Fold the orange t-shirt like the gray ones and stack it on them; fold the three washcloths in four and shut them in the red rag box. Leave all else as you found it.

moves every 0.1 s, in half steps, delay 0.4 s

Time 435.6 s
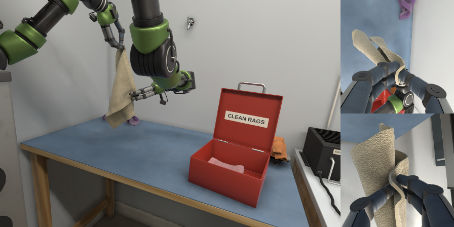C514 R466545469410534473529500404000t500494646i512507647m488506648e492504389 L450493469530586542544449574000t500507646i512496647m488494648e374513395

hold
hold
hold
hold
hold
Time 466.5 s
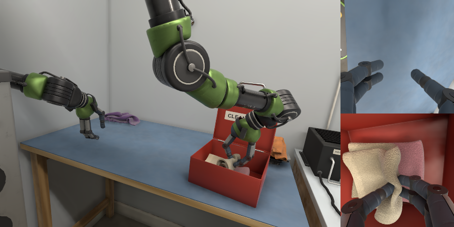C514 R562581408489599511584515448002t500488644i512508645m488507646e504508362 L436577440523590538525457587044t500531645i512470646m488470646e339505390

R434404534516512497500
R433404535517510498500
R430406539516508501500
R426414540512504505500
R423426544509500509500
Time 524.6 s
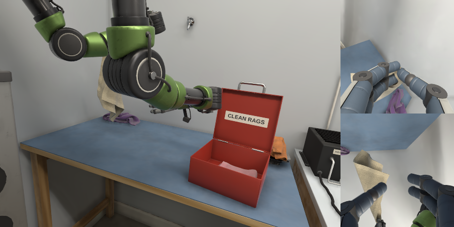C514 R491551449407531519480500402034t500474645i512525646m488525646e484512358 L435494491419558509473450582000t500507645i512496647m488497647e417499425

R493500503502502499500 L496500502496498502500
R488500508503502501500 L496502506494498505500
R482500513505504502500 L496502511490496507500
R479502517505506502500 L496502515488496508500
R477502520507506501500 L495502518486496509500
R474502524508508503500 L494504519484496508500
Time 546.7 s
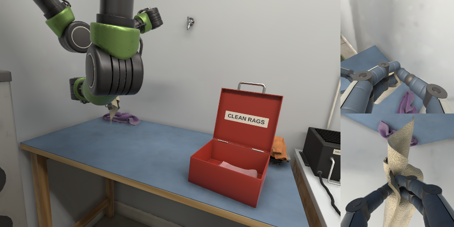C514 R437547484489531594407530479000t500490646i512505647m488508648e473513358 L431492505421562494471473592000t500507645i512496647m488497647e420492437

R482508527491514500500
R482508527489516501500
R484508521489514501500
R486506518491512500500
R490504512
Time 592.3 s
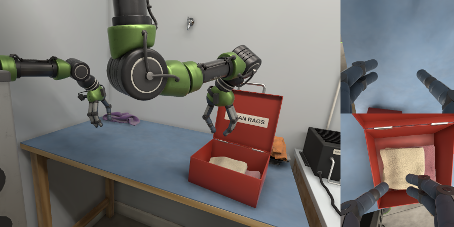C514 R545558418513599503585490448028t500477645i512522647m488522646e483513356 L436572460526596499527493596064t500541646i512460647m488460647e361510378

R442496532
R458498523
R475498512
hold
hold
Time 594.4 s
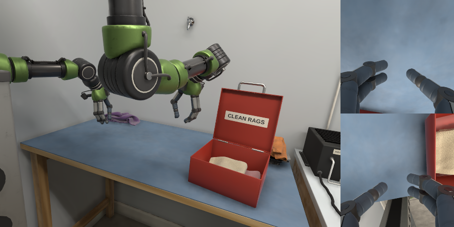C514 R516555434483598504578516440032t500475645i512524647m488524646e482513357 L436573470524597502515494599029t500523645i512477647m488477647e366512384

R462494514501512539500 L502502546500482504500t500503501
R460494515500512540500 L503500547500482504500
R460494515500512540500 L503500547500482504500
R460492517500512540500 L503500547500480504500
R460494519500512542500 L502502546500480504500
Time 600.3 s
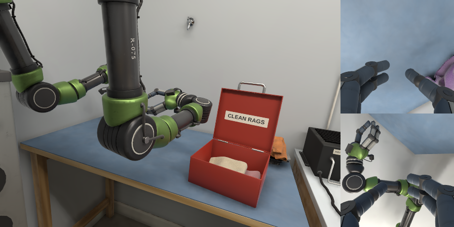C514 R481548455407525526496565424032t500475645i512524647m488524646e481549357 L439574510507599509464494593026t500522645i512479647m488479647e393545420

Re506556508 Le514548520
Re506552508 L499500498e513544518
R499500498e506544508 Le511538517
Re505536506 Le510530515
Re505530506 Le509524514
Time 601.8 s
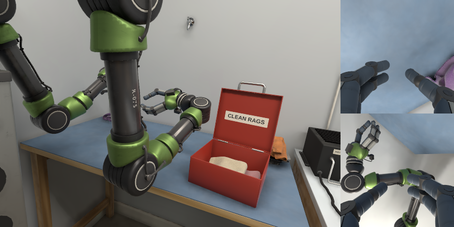C514 R481548455407524526496565424032t500475645i512524647m488524646e483569359 L439574509507599509464495593026t500522645i512479647m488479647e398562427

L516506541496494502500
L517506545497494504500
L519508549497494504500
L519508553497494504500
L520510555496492502500
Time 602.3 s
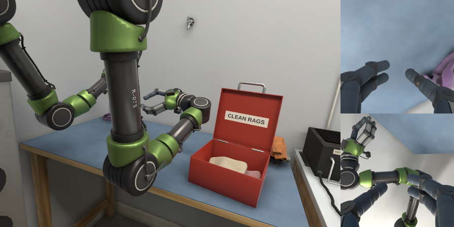C514 R481549455407524526496565424032t500475645i512524647m488524646e483569359 L441575516506600507462496592026t500522645i512479647m488479647e401560432

L521512557496492502500
L521514557496492502500
L521514557497492504500
L520516555
L521518552499494503500
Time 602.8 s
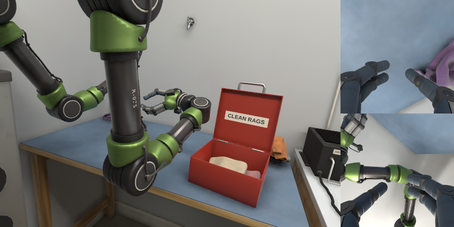C514 R481549455407524526496565424032t500475645i512524647m488524646e483569359 L445577526504600504457498590026t500522645i512479647m488479647e406553441

L519522549498494501500
L518522547498494501500
L517522543498494501500
L515520540498496501500
L512518534498496501500
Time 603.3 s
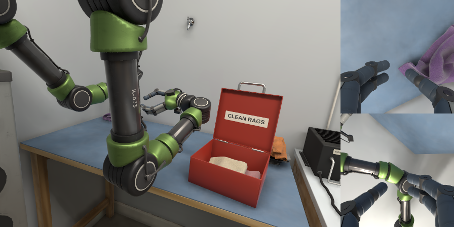C514 R481549455407524526496565424032t500475645i512524647m488524646e483569359 L450581537501600502453499588026t500522645i512479647m488479647e411545450

L510516529
L507510519
hold
hold
hold
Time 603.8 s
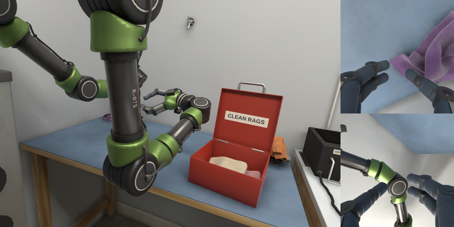C514 R481549455407524526496565424032t500475645i512524647m488524646e483569359 L453586546500600500450500587026t500522645i512479647m488479647e415537457

hold
L500504500
L500510500
L499516503500502500500
L499520503
L499522503
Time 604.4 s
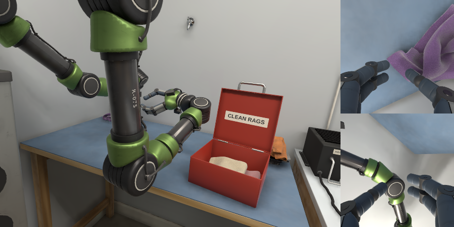C514 R481549455407524526496565424032t500475645i512524647m488524646e483569359 L453586547500600500450500587026t500522645i512479647m488479647e416535458

L499524503500504500500
L498526505
L498526505500504500500
L498526505
L497526504
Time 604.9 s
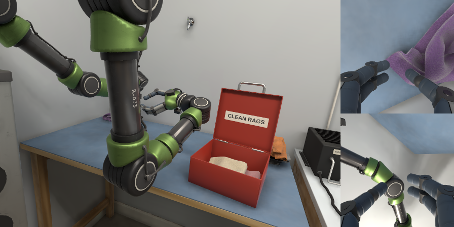C514 R481549455407524526496565424032t500475645i512524647m488524646e483569359 L454591548500600500451500587026t500522645i512479647m488479647e416534459

L495524504
L494522505
L494520505
L495516504
L496510502
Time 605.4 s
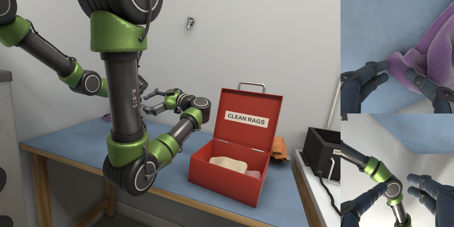C514 R481549455407524526496565424032t500475645i512524647m488524646e483569359 L453596549500600500453500588026t500522645i512479647m488479647e416533460

hold
hold
hold
R498500501 Lt500497500i500504500m500504500
Lt500496500i500505500m500505500
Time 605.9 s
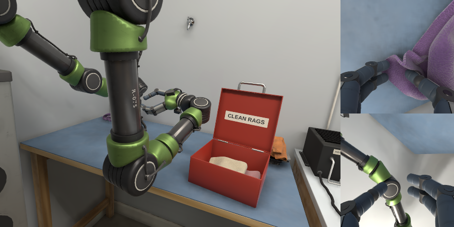C514 R481549454407524526496565424032t500475645i512524647m488524646e483569359 L453599550500600500453500588025t500521645i512479647m488479647e416531461

hold
Lt500496500i500505500m500505500
Lt500496500i500505500m500505500
Lt500496500m500505500
Lt500496500i500505500m500505500
Lt500496500i500504500m500505500
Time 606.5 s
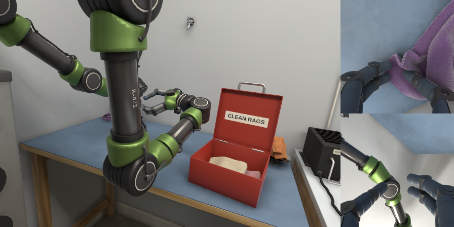C514 R481549455407524526496565424032t500475645i512524647m488524646e483569359 L453599551500600500453500588017t500517645i512484646m488483646e416531462

Lt500496500i500504500m500505500
Lt500496500i500504500m500505500
Lt500496500i500504500m500505500
Lt500496500i500504500m500505500
Lt500496500i500504500m500505500
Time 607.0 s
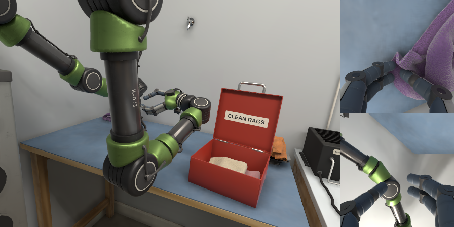C514 R481549455407524526496565424032t500475645i512524647m488524646e483569359 L453599551500600500453500588004t500512645i512490646m488490646e416531462

Lt500496500i500504500m500505500
Lt500496500i500504500m500505500
Lt500496500i500504500
Lt500495500i500505500
Lt500494497i500505498m500506497
Lt500484492i500512494m500515493
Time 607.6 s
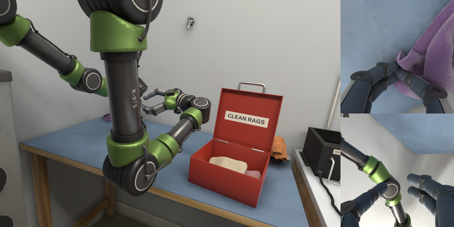C514 R481549455407524526496565424032t500475645i512524647m488524646e483569359 L453599551500600500453500588000t500506646i512496647m488496648e416531462

Lt500476485i500519489m500521488
Lt500475484i500520489m500522488
Lt500477485
Li500518490m500520489
hold
Lt500479487
hold
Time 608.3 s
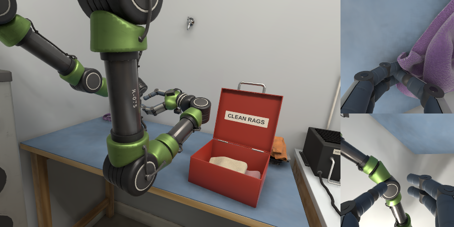C514 R481549455407524526496565424032t500475645i512524647m488524646e483569359 L453599551500600500453500588000t500502644i512499646m488500646e416531462

hold
L497502495t500482489i500514492m500515491
L499502494t500498496i500500497m500500497
L500502491t500516501i500484501m500488500
L499502489t500520502i500478501m500482501
L501502488t500523503i500477502m500481501
Lt500519502i500481501m500478501
L502502490t500514501i500486501m500481500
L502502490t500510501i500489501m500485501
L502502490i500500501m500499501
L500502491i500505501m500506501
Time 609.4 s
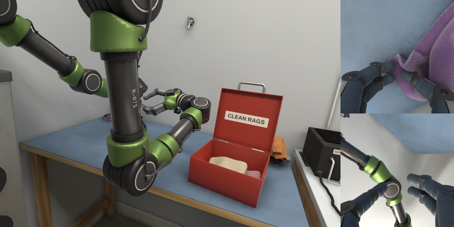C514 R481549455407524526496565424032t500475645i512524647m488524646e483569359 L453599549500600500453500588021t500521645i512481646m488485646e416532460

L500502491t500501501i500507500
L502502490t500499501m500505500
L502502490t500498501
L501504488t500496500
L502504490t500495500
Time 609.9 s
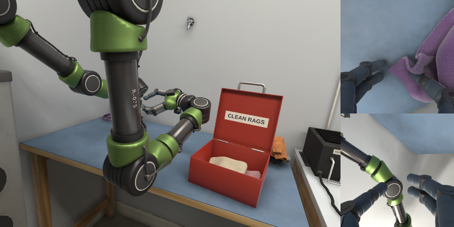C514 R481549455407524526496565424032t500475645i512524647m488524646e483569359 L454599548500600501453500588040t500531645i512474647m488473647e416533459

Lt500494500
Lt500494499
Lt500494499
Lt500495499
hold
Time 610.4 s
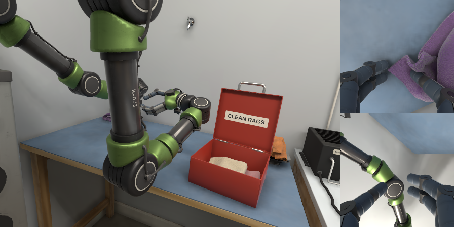C514 R481549455407524526496565424032t500475645i512524647m488524646e483569359 L455599547500600501453499588035t500529646i512477647m488477647e416534459

hold
L498498496
L498494496
L496492497
L496490500
L495488504497500499500t500501501
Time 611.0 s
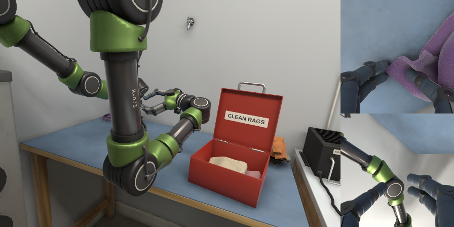C514 R481549455407524526496565424032t500475645i512524647m488524646e483569359 L455599547500600501453499588029t500523645i512477647m488477647e417534459

L495488509t500502501
L495490512496498497500t500502500
L493494512496498497500
L494500514496498497500
L493502512496498497500
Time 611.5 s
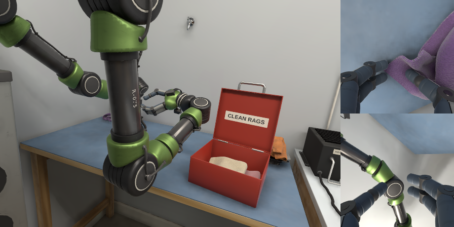C514 R481549455407524526496565424032t500475645i512524647m488524646e483569359 L454598548500600499453501588029t500523646i512477647m488477647e416533459

L494506510
L494508505
L497508504
L497510499
hold
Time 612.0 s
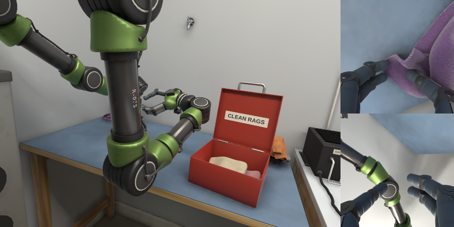C514 R481549455407524526496565424032t500475645i512524647m488524646e483569359 L453598551502600497451504587030t500524645i512477647m488477647e417528463

Lt500501501
hold
hold
Lt500496501i500505500m500506500
hold
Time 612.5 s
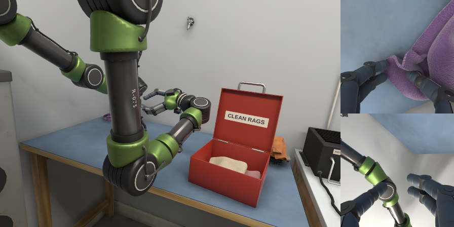C514 R481549455407524526496565424032t500475645i512524647m488524646e483569359 L453599551502600497451504587029t500523645i512477647m488477647e417527464

Lt500495500i500505500m500506500
Lt500495500i500505500m500505500
Lt500494498i500504499m500505499
Lt500486495i500511497m500511496
Lt500482492i500515495m500515494
Lt500488495i500510496m500510496
Lt500497499i500504499m500504499
